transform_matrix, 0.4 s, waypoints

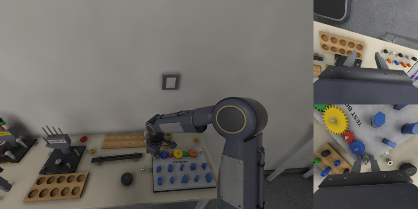R 436 -40 44, 0 0 -100, -85 52 0, 27. L 286 534 152, 0 0 -100, -15 99 0, 57. Base. Camera 59 -7 658, 79 -8 -60, -9 -100 0
right matrix: -0.523 -0.852 0.004 0.436 -0.852 0.523 0.001 -0.040 -0.004 -0.003 -1.000 0.044; gripper: 0.027
left matrix: -0.988 -0.153 0.002 0.286 -0.153 0.988 0.001 0.534 -0.002 0.000 -1.000 0.152; gripper: 0.057
base: 0.000 0.000 0.000

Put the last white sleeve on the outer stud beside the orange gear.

right matrix: -0.524 -0.852 0.014 0.436 -0.852 0.524 -0.007 -0.039 -0.001 -0.016 -1.000 0.061
left matrix: -0.990 -0.144 0.002 0.286 -0.144 0.990 -0.001 0.534 -0.002 -0.001 -1.000 0.151
base: 0.000 0.000 -0.001
